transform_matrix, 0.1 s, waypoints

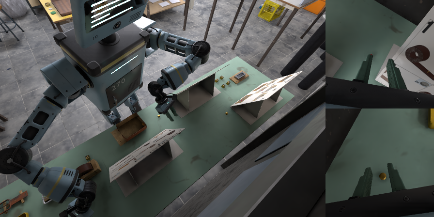R 371 -649 858, 13 -75 -64, -99 -17 -1, 32. L 399 60 992, 63 5 -77, 9 -100 0, 31. Base. Camera 633 -360 1795, -33 44 -83, 77 64 3
right matrix: 0.100 -0.986 0.133 0.371 -0.636 -0.166 -0.754 -0.649 0.765 -0.010 -0.643 0.858; gripper: 0.032
left matrix: 0.768 0.089 0.634 0.399 0.072 -0.996 0.053 0.060 0.636 0.004 -0.772 0.992; gripper: 0.031
base: 0.000 0.000 0.000

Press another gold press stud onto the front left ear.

right matrix: 0.105 -0.986 0.130 0.374 -0.640 -0.167 -0.750 -0.654 0.761 -0.005 -0.648 0.816
left matrix: 0.768 0.089 0.635 0.399 0.072 -0.996 0.053 0.060 0.637 0.005 -0.771 0.992
